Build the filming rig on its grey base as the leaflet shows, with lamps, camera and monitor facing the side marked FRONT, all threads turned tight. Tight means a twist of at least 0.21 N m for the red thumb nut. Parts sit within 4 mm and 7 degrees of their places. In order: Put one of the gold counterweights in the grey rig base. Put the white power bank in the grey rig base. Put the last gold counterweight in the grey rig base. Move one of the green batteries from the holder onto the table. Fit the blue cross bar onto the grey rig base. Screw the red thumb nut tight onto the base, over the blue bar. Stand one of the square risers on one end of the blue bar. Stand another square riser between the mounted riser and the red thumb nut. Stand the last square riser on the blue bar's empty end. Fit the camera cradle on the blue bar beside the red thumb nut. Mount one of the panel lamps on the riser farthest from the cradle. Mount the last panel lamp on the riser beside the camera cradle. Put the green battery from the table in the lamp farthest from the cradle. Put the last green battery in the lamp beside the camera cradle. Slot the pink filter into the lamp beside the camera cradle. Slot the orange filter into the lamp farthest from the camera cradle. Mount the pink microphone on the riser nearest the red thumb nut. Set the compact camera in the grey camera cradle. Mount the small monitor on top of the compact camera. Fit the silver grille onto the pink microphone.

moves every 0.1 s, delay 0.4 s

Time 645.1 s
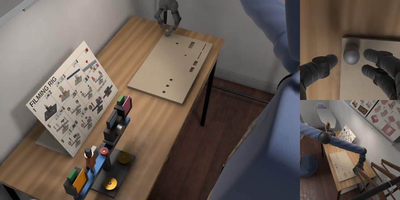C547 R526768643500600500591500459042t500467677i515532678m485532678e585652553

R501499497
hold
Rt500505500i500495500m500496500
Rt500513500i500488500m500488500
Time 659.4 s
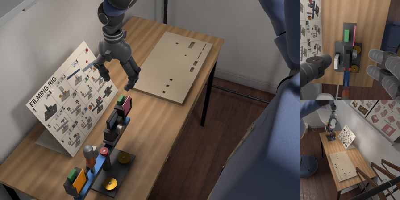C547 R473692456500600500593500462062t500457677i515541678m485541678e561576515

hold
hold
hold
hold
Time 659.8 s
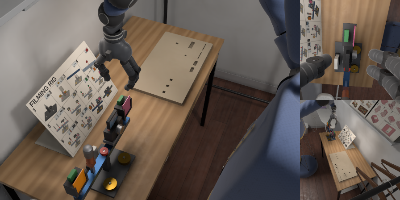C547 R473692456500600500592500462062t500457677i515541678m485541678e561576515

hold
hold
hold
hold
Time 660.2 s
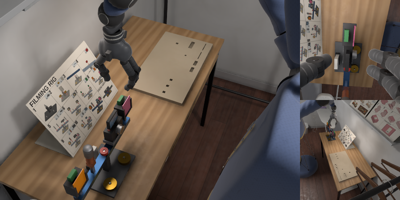C547 R473692456500600500593500462062t500457677i515541678m485541678e561576515

done
